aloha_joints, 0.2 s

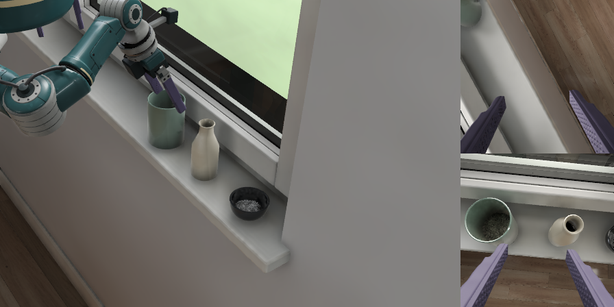R joints 60 75 -36 103 -102 91 22, 393 -362 182, 45 2 -89, 1 -100 -1, 72. L joints 90 18 -66 96 91 -100 144, 338 3 193, 8 -23 -97, -90 39 -17, 80. Torso joints 743. Camera -210 -1263 843, 53 61 -59, 79 -61 7
[1.578, 0.306, -1.157, 1.672, 1.584, -1.742, 2.513, 1.00, 1.047, 1.302, -0.636, 1.804, -1.781, 1.583, 0.385, 0.91, 0.743]

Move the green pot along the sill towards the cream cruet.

[1.578, 0.305, -1.158, 1.672, 1.584, -1.742, 2.513, 1.00, 1.049, 1.313, -0.631, 1.798, -1.770, 1.588, 0.372, 1.00, 0.743]
